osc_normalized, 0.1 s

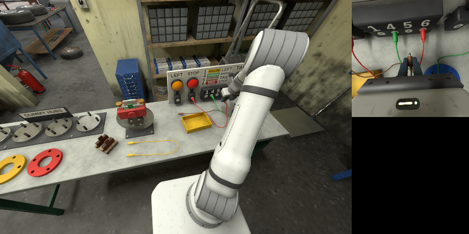R 576 -291 89, 38 2 -92, 3 -100 0, 13. Base. Head -10 49. Camera 0 136 654, 65 -12 -75, -18 -98 0

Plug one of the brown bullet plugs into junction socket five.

[0.065, 0.001, -0.033, 0.000, 0.000, 0.000, 1.00, 0.000, 0.000, 0.000, 0.000, 0.000]
